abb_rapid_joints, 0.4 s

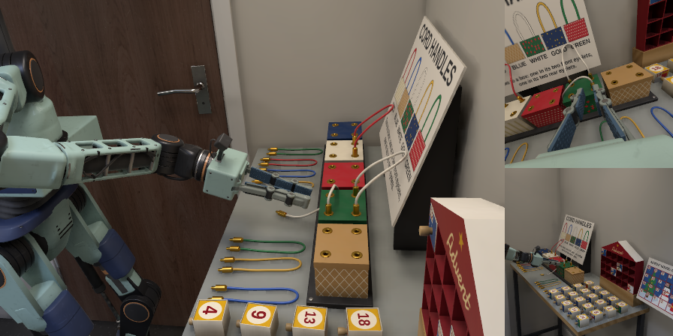R joints 68 91 62 129 -8 -62 106, 622 -48 121, 95 -2 -32, -3 -100 -4, 21. Torso joints 414. Base. Camera 725 -816 584, -22 86 -45, 98 19 -11
MoveAbsJ [68.3,91.4,62.1,129.3,-8.5,-61.7,105.8], vmax, fine, tool0;
g_MoveTo 20.6;
Set_torso [413.6];
Set_base [0.0,0.0,0.0];

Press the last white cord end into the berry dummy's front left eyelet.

MoveAbsJ [60.2,77.5,73.0,128.9,39.0,-60.0,100.2], vmax, fine, tool0;
Set_base [0.0,0.2,0.0];
